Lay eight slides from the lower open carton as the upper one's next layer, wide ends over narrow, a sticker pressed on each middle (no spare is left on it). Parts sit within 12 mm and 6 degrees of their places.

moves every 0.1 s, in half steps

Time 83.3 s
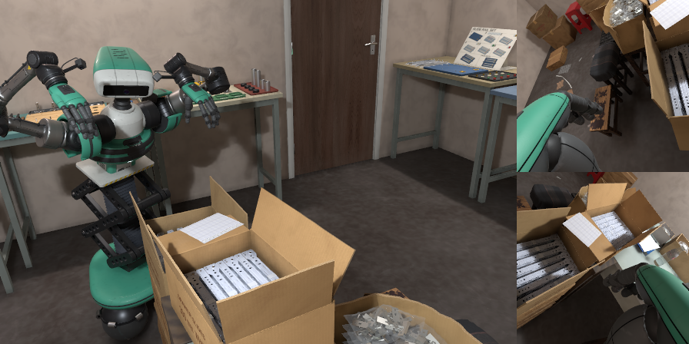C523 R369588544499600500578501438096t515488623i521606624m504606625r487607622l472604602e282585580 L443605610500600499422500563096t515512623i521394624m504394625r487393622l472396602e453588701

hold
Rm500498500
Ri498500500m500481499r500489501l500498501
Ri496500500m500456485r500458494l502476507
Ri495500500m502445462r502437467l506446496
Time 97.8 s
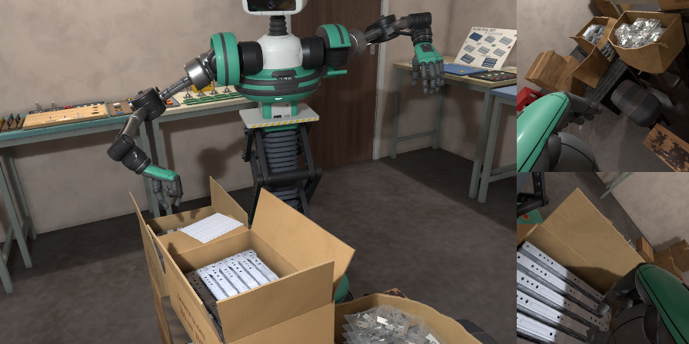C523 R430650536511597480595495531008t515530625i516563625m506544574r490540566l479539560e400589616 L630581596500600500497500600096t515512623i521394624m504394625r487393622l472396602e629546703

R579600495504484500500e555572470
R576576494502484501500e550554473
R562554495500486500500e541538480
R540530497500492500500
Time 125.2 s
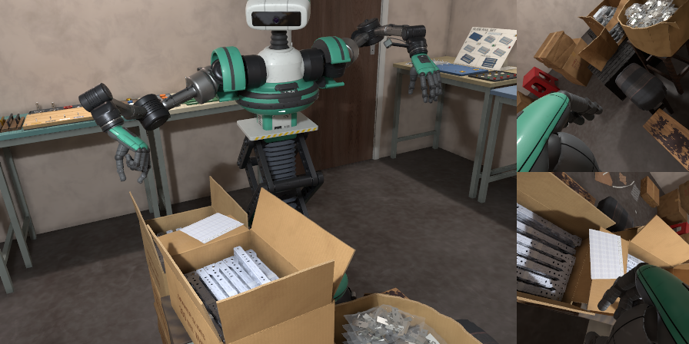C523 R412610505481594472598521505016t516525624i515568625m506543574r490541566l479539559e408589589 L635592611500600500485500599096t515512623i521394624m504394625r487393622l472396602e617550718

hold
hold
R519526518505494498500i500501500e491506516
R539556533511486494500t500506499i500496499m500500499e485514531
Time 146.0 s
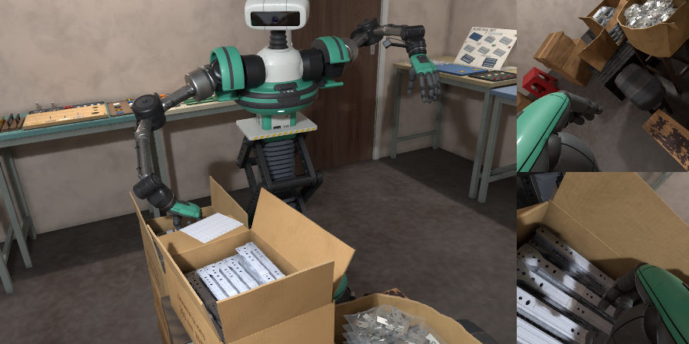C523 R440671532500600500590500544015t515526625i515568626m506544574r490540566l479539559e406590592 L634592612500600500485500599096t515512623i521394624m504394625r487393622l472396602e616550719

R496502500
hold
hold
R500504500
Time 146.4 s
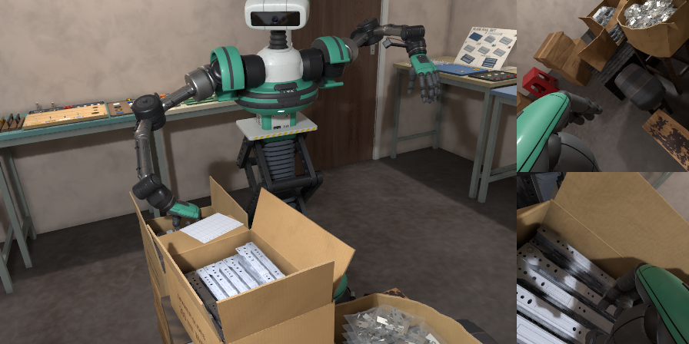C523 R439672532500600500590500544015t515526625i515568626m506544574r490540566l479539559e406590592 L634592612500600500485500599096t515512623i521394624m504394625r487393622l472396602e616550719

R499530497
R499554497
R501558498
R501546498500502500500
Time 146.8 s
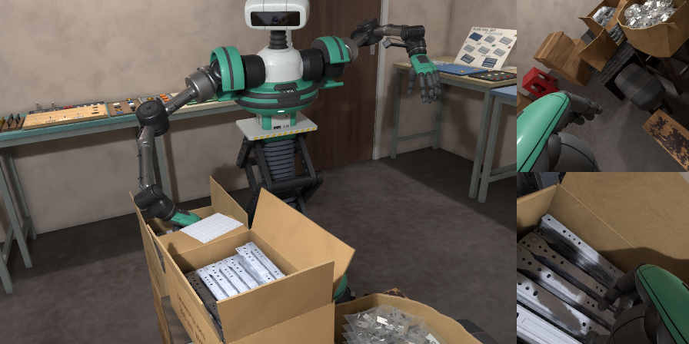C523 R439680531500600500590500544015t515526625i515568626m506544574r490540566l479539559e409595590 L634592612500600500485500599096t515512623i521394624m504394625r487393622l472396602e616550719

R504530501
R505518504
R510512506
R513508505
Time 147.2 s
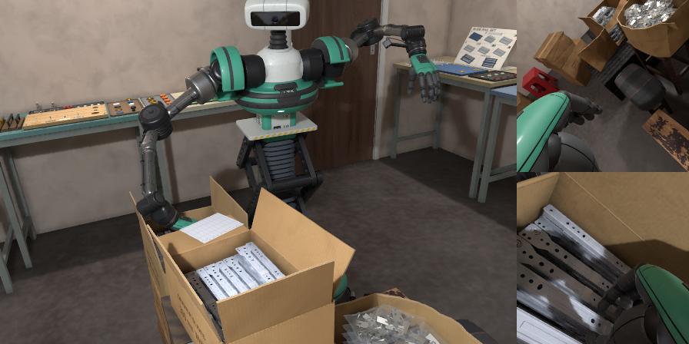C523 R440685532500600500590500543016t515525625i515568626m506544574r490540566l479539559e411598590 L634592612500600500485500599096t515512623i521394624m504394625r487393622l472396602e616550719

R507514503
R501520503t500503499
R498514499
hold
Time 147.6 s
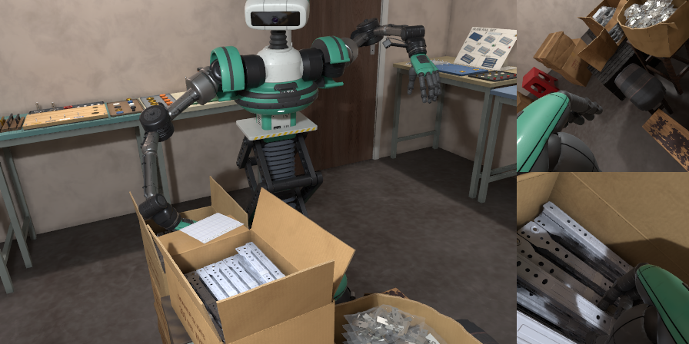C523 R441687532500600500590500543015t515525624i515568626m506544574r490540566l479539559e412599589 L634592612500600500485500599096t515512623i521394624m504394625r487393622l472396602e616550719

hold
Rt500502500
Rt500499500i500496500
Ri500494500
hold
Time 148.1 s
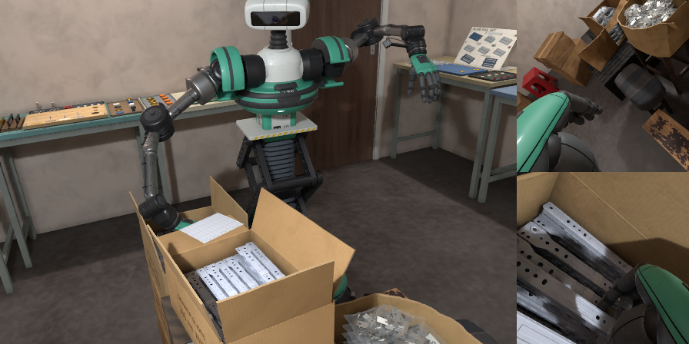C523 R441687532501600500590499543015t515524624i515565626m506544574r490540566l479539559e412599589 L634592612500600500485500599096t515512623i521394624m504394625r487393622l472396602e616550719

Ri500493499
Rt500506499i500494498m500500499
Rt502522494i503479492m500500497r500500498l500500498
Rt504536486i507467483r500500497
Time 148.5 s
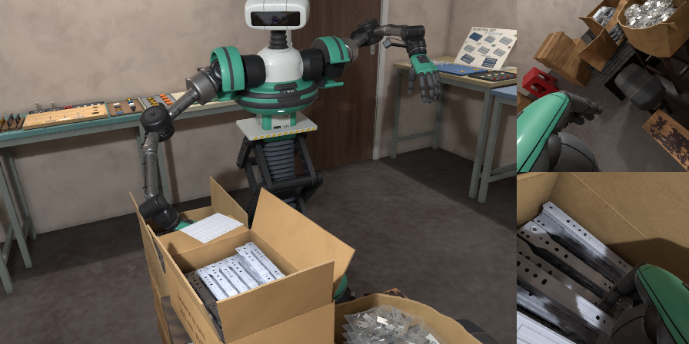C523 R441687532501600500590499543011t515527624i515562625m506544573r490540565l479539558e412599589 L634592612500600500485500599096t515512623i521394624m504394625r487393622l472396602e616550719

Rt505541481i508462478m500500497l500500497
Rm500500497r500500497
Ri508462478m500500497r500500497l501501498
Rm500500497l501501498
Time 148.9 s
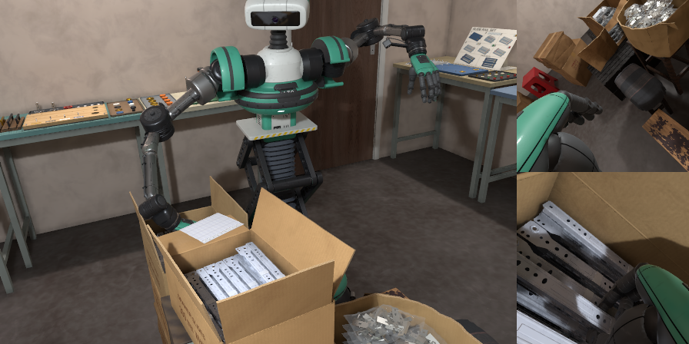C523 R441687532501600500590499543010t515528624i516561625m506544569r490540561l479540555e412599589 L634592612500600500485500599096t515512623i521394624m504394625r487393622l472396602e616550719

Rm500500497r500500497l501501498
hold
R499498502m500500497r500501497l500500498
R497474501
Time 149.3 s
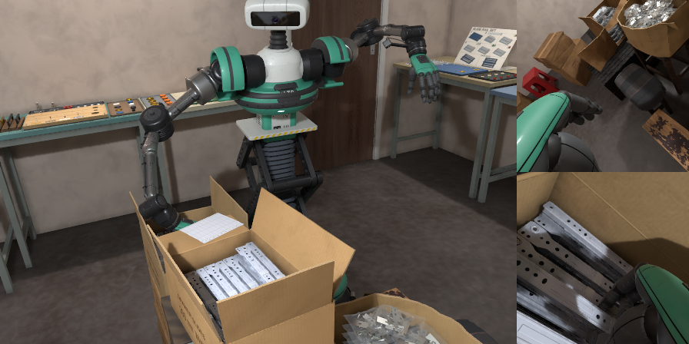C523 R441687532500600500590500543010t515528624i516562625m506544566r490541559l479541553e412599589 L634592612500600500485500599096t515512623i521394624m504394625r487393622l472396602e616550719

R498444499t504539482m500500497r500501498l500500498
R499412497
R498398506
R484406528t505538482i508463479m500501499r499501499l500501499
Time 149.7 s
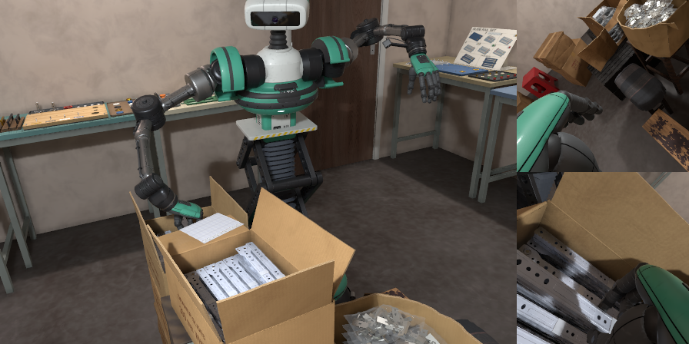C523 R440669533500600499590500543010t514528624i516562625m506544564r490541557l479541552e405590593 L634592612500600500485500599096t515512623i521394624m504394625r487393622l472396602e616550719

R472426553
R463442571t505537483i507464480
R460444577r500501499
R468424563
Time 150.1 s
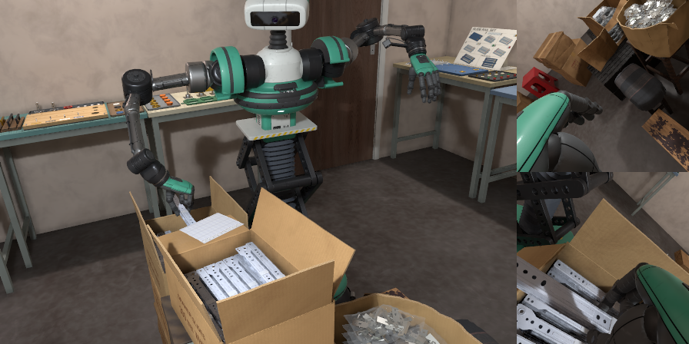C523 R433657548500600500590500543010t515528624i516561625m506545563r490542556l478542551e397571603 L634592612500600500485500599096t515512623i521394624m504394625r487393622l472396602e616550719

R477400542500502500500e488410547
R478390523500516500500e494418553
R471398514501534498500e500418558
R462434508501554498500
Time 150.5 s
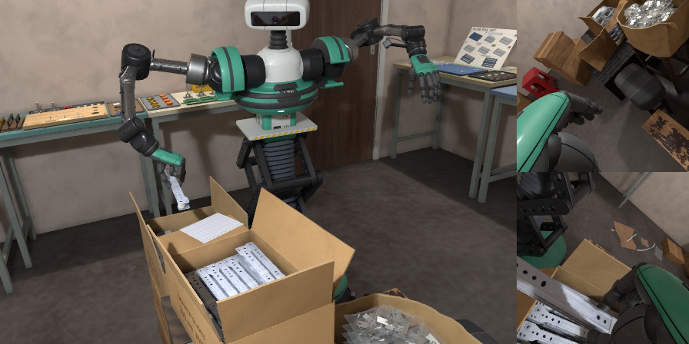C523 R428636553500600499596501527010t514528624i516561625m506545563r490543556l478542551e395552614 L634592612500600500485500599096t515512623i521394624m504394625r487393622l472396602e616550719

R455466504501568498500e503454557
R452486502501574498500e496480563
R452488502500574500500e494494569
R452488502500574500500e496500574
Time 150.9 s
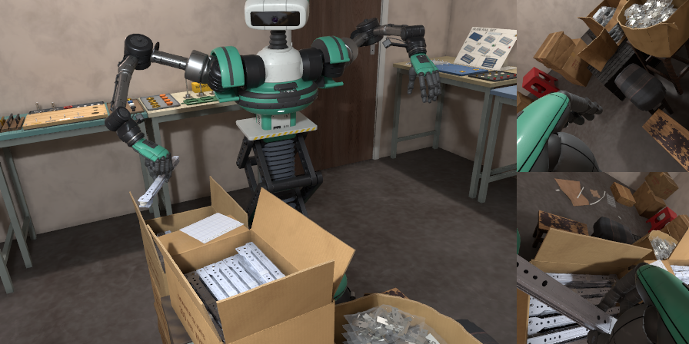C523 R419633553500600500598500480010t514528624i516561625m506545563r490543556l478542551e395545627 L634592612500600500485500599096t515512623i521394624m504394625r487393622l472396602e616550719

R453488505500574500500e499504573
R453488505500574500500e501508572
R454486503500574500500e505504569
R455488504500572500500e513490555
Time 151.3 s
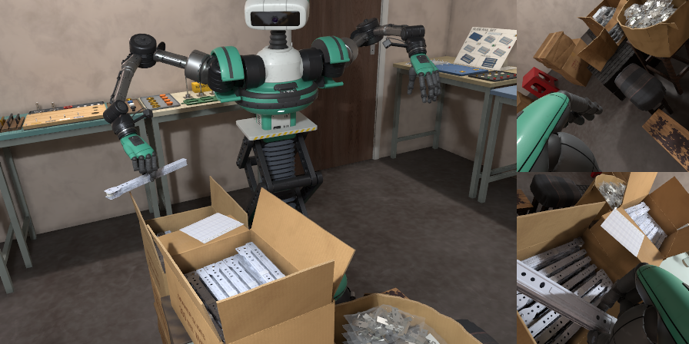C523 R408631554500600500569500427010t514528624i516561625m506545563r490543556l478542551e396546642 L634592612500600500485500599096t515512623i521394624m504394625r487393622l472396602e616550719

R455488504498570499500t507537484i507464481
R462490502500560500500
R471490501499548502500e516468513
R485492500499528502500
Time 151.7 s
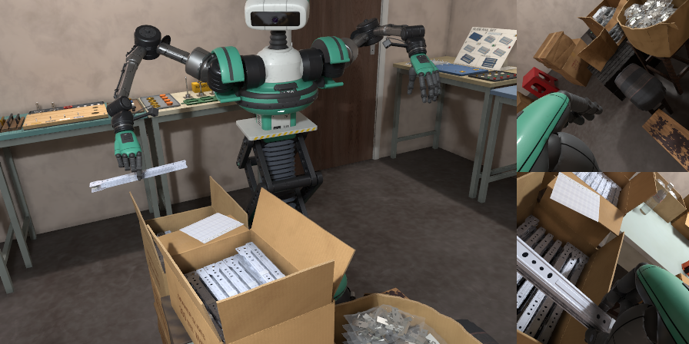C523 R401629554500600500534500406010t517528624i515562625m506545563r490543556l478542551e399540648 L634592612500600500485500599096t515512623i521394624m504394625r487393622l472396602e616550719

Rt503536484i507465481
Rt502535485i507465482
R500498500
Rt502534485
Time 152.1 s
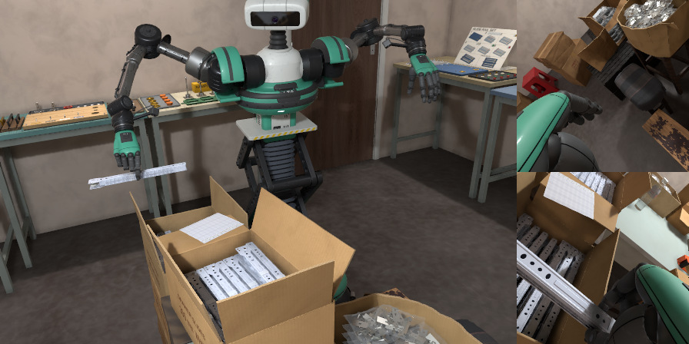C523 R401629554500600500533500406010t517528624i516562625m506545563r490543556l478542551e400539648 L634592612500600500485500599096t515512623i521394624m504394625r487393622l472396602e616550719

hold
hold
R502496501
hold
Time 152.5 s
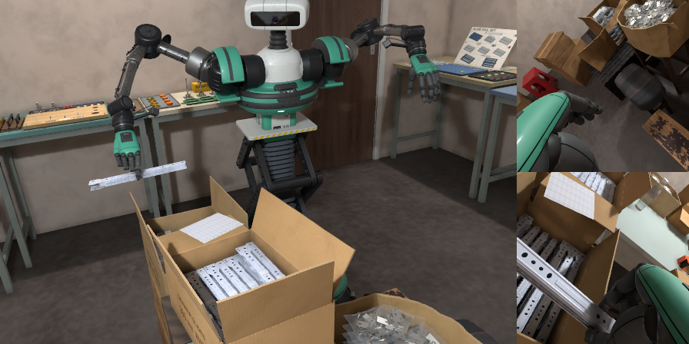C523 R401629554500600500533500406010t517528624i516562625m506545563r490543556l478542551e400539648 L634592612500600500485500599096t515512623i521394624m504394625r487393622l472396602e616550719

hold
R502498501
hold
Rt501534485i507466482 B502499504
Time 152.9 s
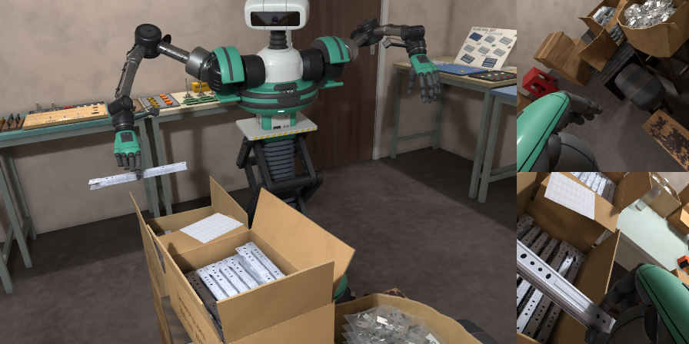C523 R401629554500600500533500406010t517528624i516562625m506545563r490543556l478542551e400539648 L634592612500600500485500599096t515512623i521394624m504394625r487393622l472396602e616550719

B508498517
B517496535
B525494550
B530493560
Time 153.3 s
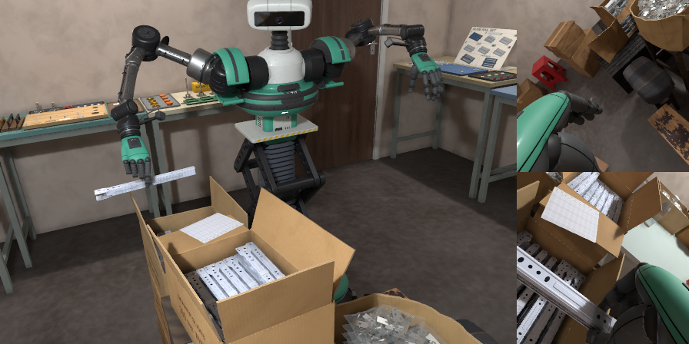C523 R411629538500600499541500409010t515528624i515562625m506545563r490543556l478542551e402539631 L638592617500600499476501597096t515512623i521394624m504394625r487393622l472396602e611550721

B532493564
B531494561
B526495552
B518496537
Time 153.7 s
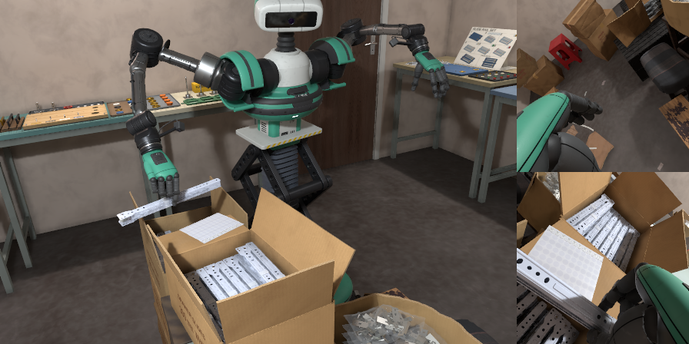C523 R438629506500600500558500418010t515528624i515562625m506545563r490543556l478542551e410539599 L646592626500600500459500591096t515512623i521394624m504394625r487393622l472396602e600550724

B509497519
hold
hold
hold
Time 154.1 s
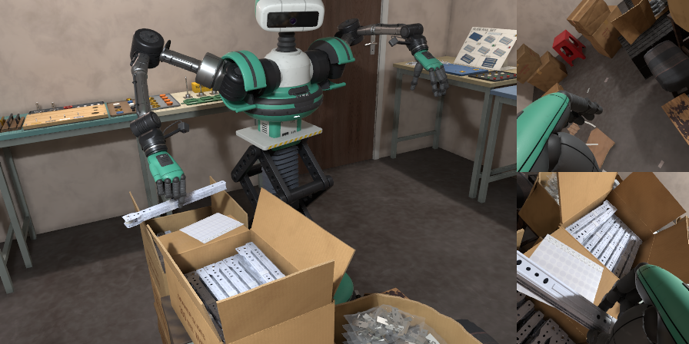C523 R440629504500600500559500420010t515528624i515562625m506545563r490543556l478542551e412539593 L646592628500600500457500590096t515512623i521394624m504394625r487393622l472396602e598550725

hold
hold
hold
hold
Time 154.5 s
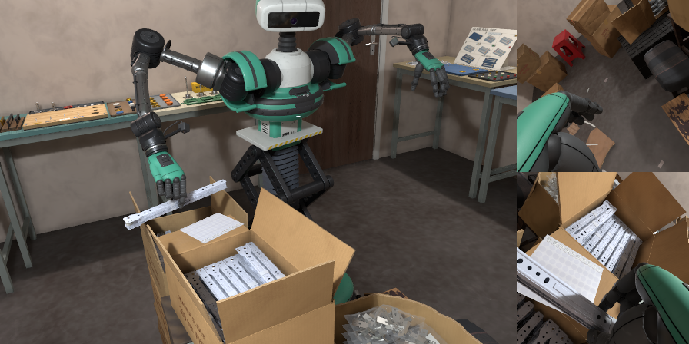C523 R441629504500600500559500419010t515528624i515562625m506545563r490543556l478542551e412539593 L646592627500600500457500590096t515512623i521394624m504394625r487393622l472396602e598550725

hold
hold
Re492518510
Re485534516
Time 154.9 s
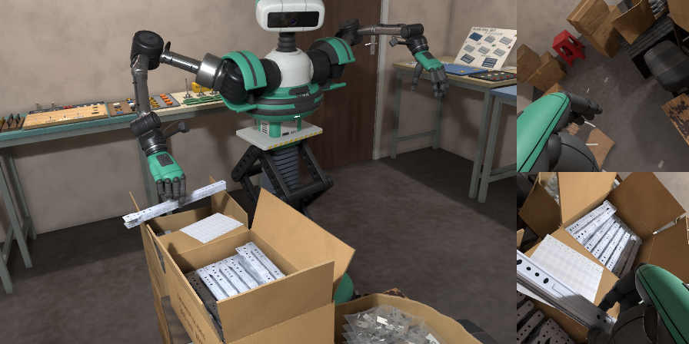C523 R440629504500600500559500419010t515528624i515562625m506545563r490543556l478542551e411540594 L646592627500600500457500590096t515512623i521394624m504394625r487393622l472396602e598550725

Re484540517
R499498502e484542517
R499498502e486544518
R504498491500508500500e492528503
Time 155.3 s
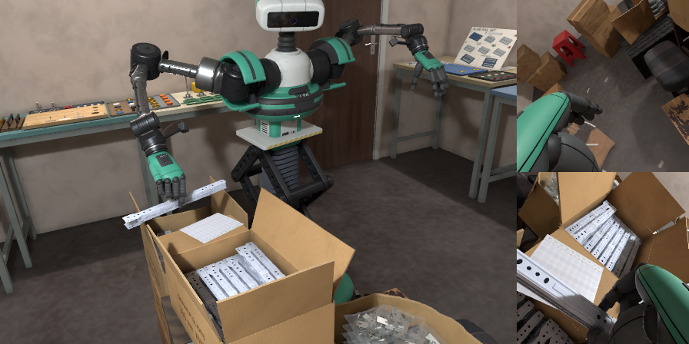C523 R440629504500600500559500419010t515528624i515562625m506545563r490543556l478542551e408549598 L646592628500600500457500590096t515512623i521394624m504394625r487393622l472396602e598550725

R517498464502528501500e505486465
R531496439500542500500
R540500432500546500500e530440415
R542500433500548500500e531458418
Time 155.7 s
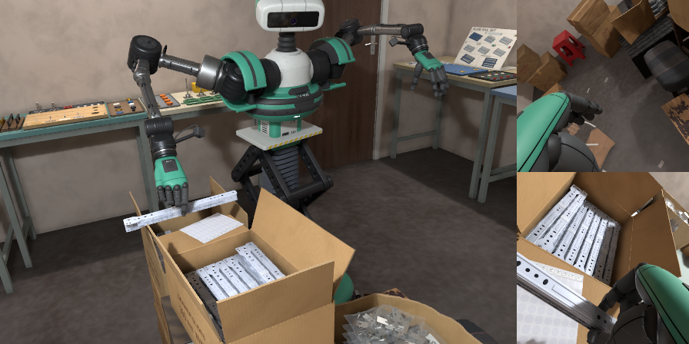C523 R446629492500600501533501406010t514528624i515562625m506545563r490543556l478542551e411543587 L646592627500600500457500590096t515512623i521394624m504394625r487393622l472396602e598550725

R542500433498550499500e520494424
R542500422498556499500e511534420
R545498408497566501500e511564408
R551500400497572501500e521590394
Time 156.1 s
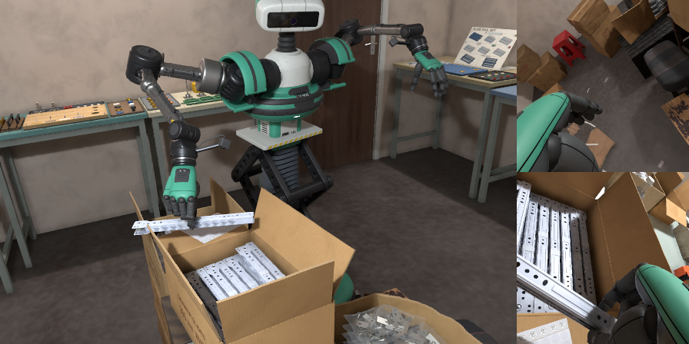C523 R454630478500600501497501400010t514528624i515562625m506545563r490543556l478542551e414548569 L646592628500600500457500590096t515512623i521394624m504394625r487393622l472396602e598550725

R555500395497576501500
R555500395497576501500
R554504399500576500500
R550510404500574500500
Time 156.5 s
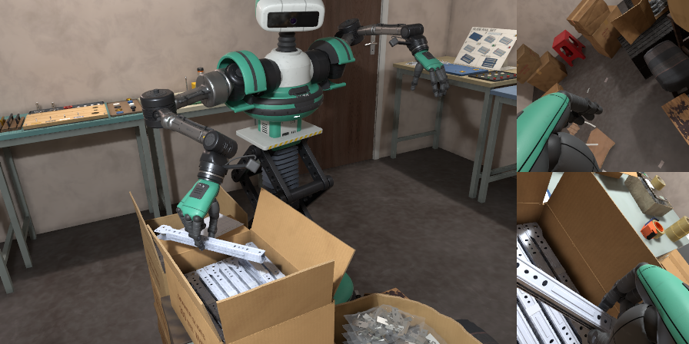C523 R466630452501600500440501420010t514528624i515562625m506545563r490543556l478542551e426575545 L646592627500600500457500590096t515512623i521394624m504394625r487393622l472396602e598550725

R547518409502570501500
R536528422501556503500
R518542438499542502500
R502538462499526502500
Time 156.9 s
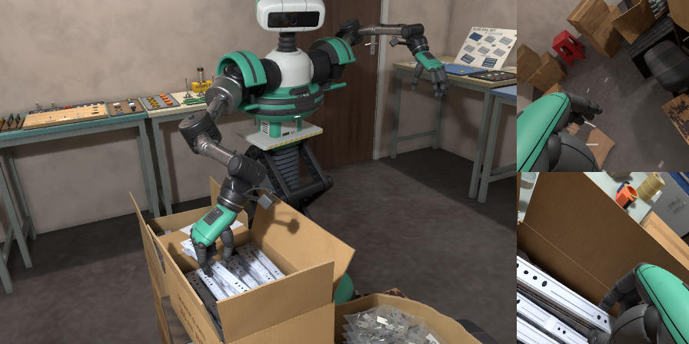C523 R471637436501600501415501447010t514528624i515562625m506545563r490543556l478542551e456589529 L647592627500600500457500590096t515512623i521394624m504394625r487393622l472396602e598550725

R500518485
hold
Rt506534485
R499498502499500502500
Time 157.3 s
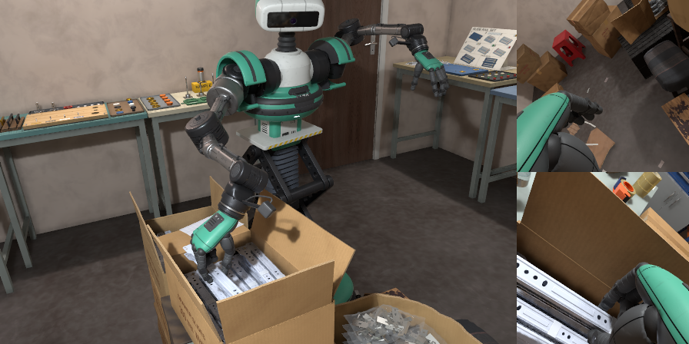C523 R471638435500600500414500449010t514528624i515562625m506545563r490543556l478542551e461589528 L646592628500600500457500590096t515512623i521394624m504394625r487393622l472396602e598550725

R498514499
R492538499504502501500
R490554498504504501500
R492556499504502501500
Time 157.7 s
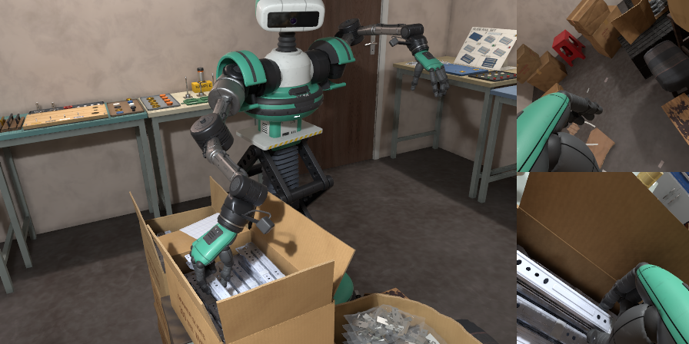C523 R470647434499600502413500450010t515528624i515562625m506545563r490543556l478542551e464591527 L646592627500600500457500590096t515512623i521394624m504394625r487393622l472396602e598550725

R496548500
R499540502
R499526502
R502510501
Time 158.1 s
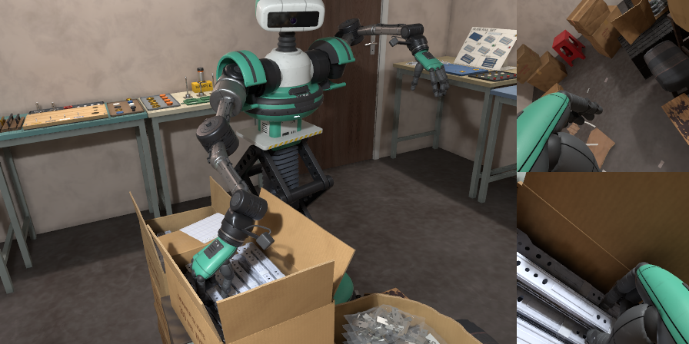C523 R469654434499600502413500450010t515528624i515562625m506545563r490543556l478542551e468593528 L646592628500600500457500590096t515512623i521394624m504394625r487393622l472396602e598550725

hold
Rt505536484i507465482
R501500498500500500500
hold
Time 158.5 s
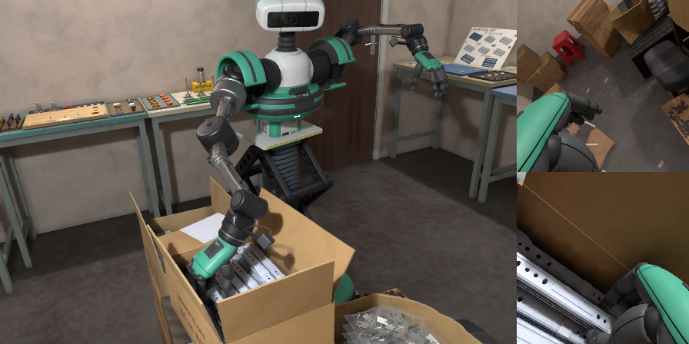C523 R469654434498600502413500450010t515528624i516562625m506545563r490543556l478542551e468593528 L646592628500600500457500590096t515512623i521394624m504394625r487393622l472396602e598550725

hold
hold
hold
R500498500500500500500
hold
Ri507464481
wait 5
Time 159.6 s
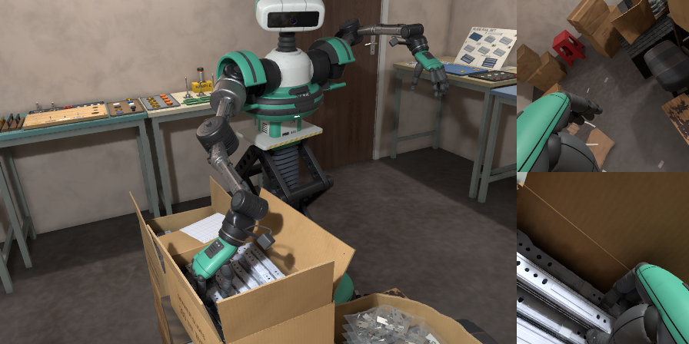C523 R469654434498600502413500450010t515528624i516562625m506545563r490543556l478542551e468593528 L646592628500600500457500590096t515512623i521394624m504394625r487393622l472396602e598550725

R500500500t503528490i505472488
R500504500t501510498i501490497
R499508502503500499500t500499500i500501500
Ri500502500
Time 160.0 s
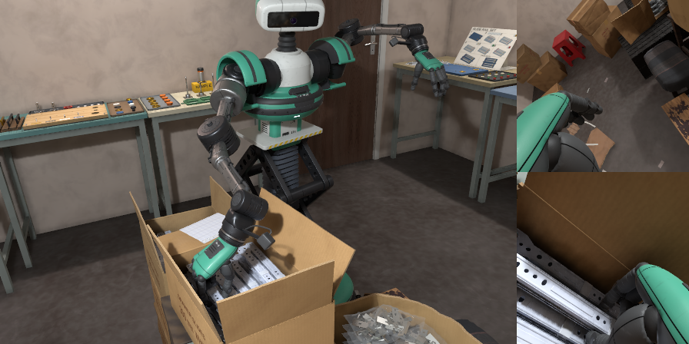C523 R469654434499600502413500450013t515525624i516562625m506545563r490543556l478542551e468593527 L646592628500600500457500590096t515512623i521394624m504394625r487393622l472396602e598550725

Rt500499499i500502500
Rt500499499i500503500
Rt500498499i500505500
Ri500506501
Ri500506501
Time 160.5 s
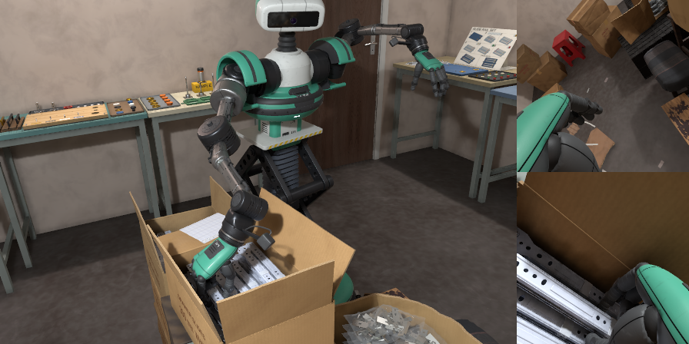C523 R469654434499600503413500450017t515523623i516565625m506545563r490543556l478542551e468593527 L646592628500600500457500590096t515512623i521394624m504394625r487393622l472396602e598550725

R500506500t501503501i500501501m500498511r500498510l501497508
R500500500t501511499i501490498m500498509r500498508l501498507
R502478501500500500500t502519497i502482495m500499504r500499504l500499503
R504448501t500500501i499504501m500500502r500500502l500500503
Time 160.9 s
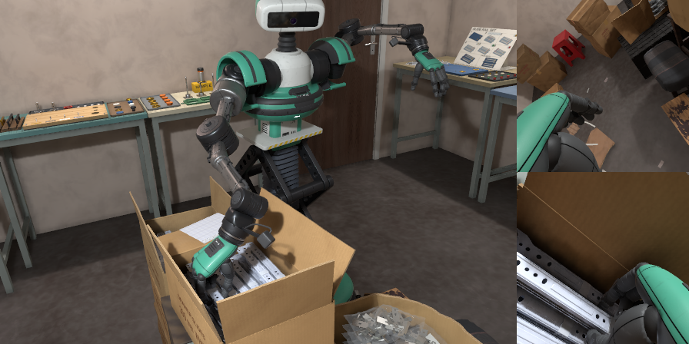C523 R470652434499600503413501450011t515528624i516563625m507543570r490541563l479540557e468593527 L646592627500600500457500590096t515512623i521394624m504394625r487393622l472396602e598550725

R512412507498500499500i499506501m500500502r500500502l500500502
R524390516494498500500t500497501i499506501r500500502l500500502
R535388525483492500500t500498500i499503500m500500502r500500502l500500501
R546394531470488499500t500499500i499500500
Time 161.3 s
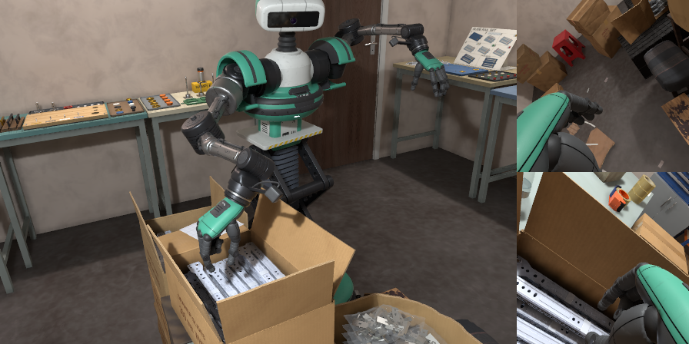C523 R475630438499600493415496448016t515525625i515569626m507543574r490540566l478539559e458590529 L646592628500600500457500590096t515512623i521394624m504394625r487393622l472396602e598550725

R555406539456484497500i500499500e415486528
R562416544444482495500m500501501e418482532
R558432543448482494500e437484528
R549446535458486492500e460486518
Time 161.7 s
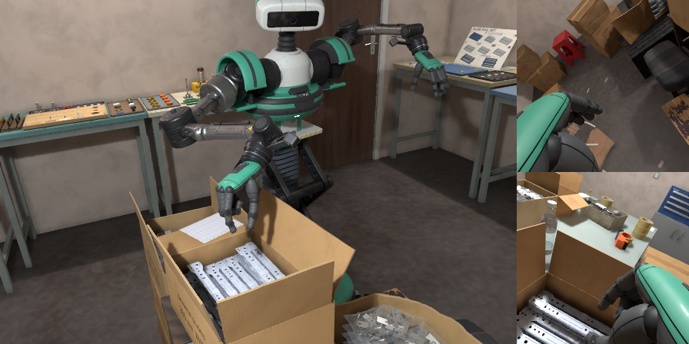C523 R488613445505591458421478442017t515525625i515569626m507544575r490540566l478539559e442586535 L646592628500600500457500590096t515512623i521394624m504394625r487393622l472396602e598549725

R533468520474492494500
Rt500501500
hold
hold
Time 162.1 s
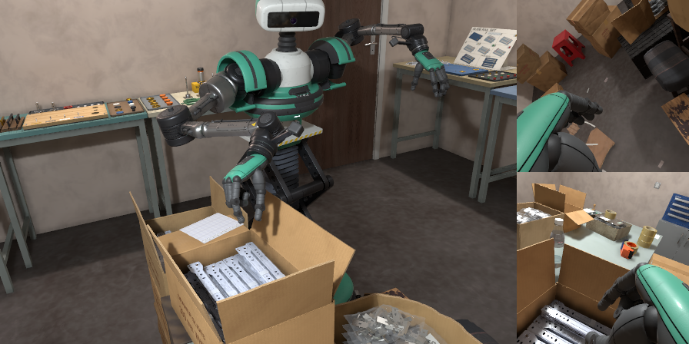C523 R491610447507587452422475443016t515525625i515569626m507544575r490540566l478539559e439586536 L646592627500600500457500590096t515512623i521394624m504394625r487393622l472396602e598550725

hold
hold
B499500498
B495501490
B488503476
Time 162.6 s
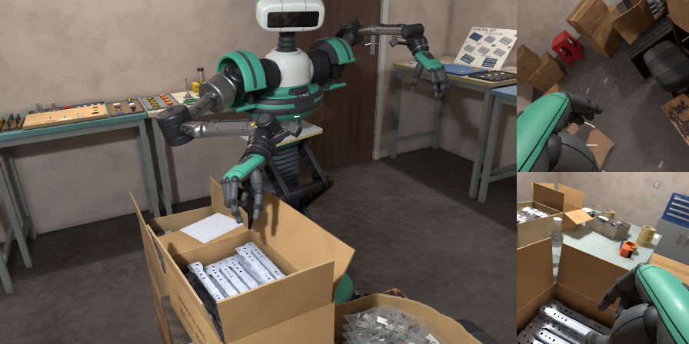C523 R488610447507587452422475443016t515526625i515569626m507544575r490540566l478539559e438586538 L646592626500600500458500591096t515512623i521394624m504394625r487393622l472396602e599550724

B481505462
B475507450
B470509439
B466510431
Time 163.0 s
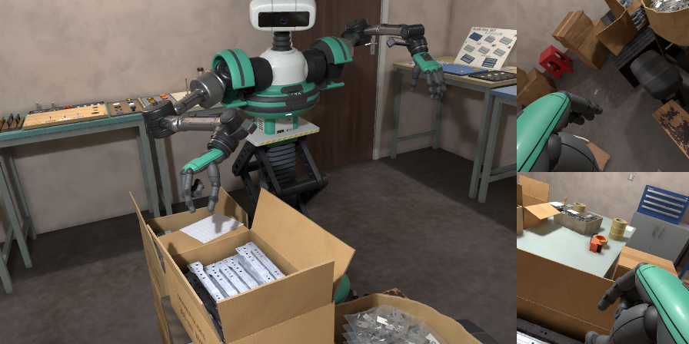C523 R459610463500587451414475455016t515526625i515569626m507544575r490540566l478539559e422586560 L640592619500600500471500596096t515512623i521394624m504394625r487393622l472396602e607550722

R501498503 B464511426
B463511424
B463511424
B465511428
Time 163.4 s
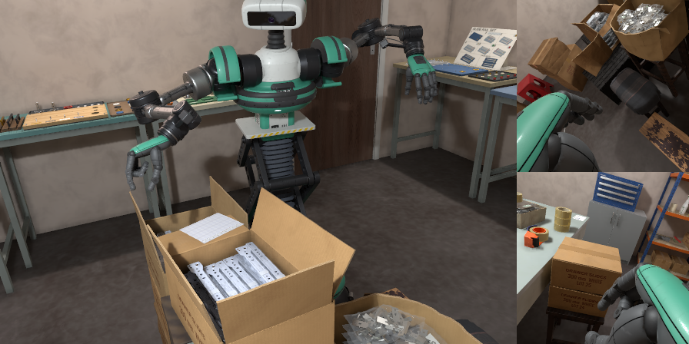C523 R418610496489587452407475475016t515526625i515569626m507544575r490540566l478539559e403585598 L629592608500600500493500600096t515512623i521394624m504394625r487393622l472396602e619550716

B468510435
B473508445
B478506456
B485504469
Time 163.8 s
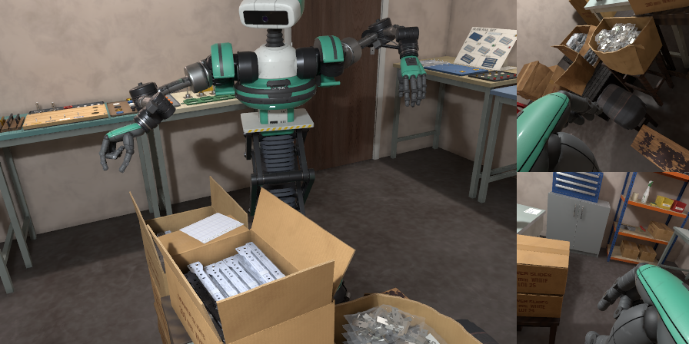C523 R393610527482587454404475491016t515526625i515569626m507544575r490540566l478539559e395585630 L619592602500600500509500600096t515512623i521394624m504394625r487393622l472396602e628550710

B492501483
hold
hold
hold
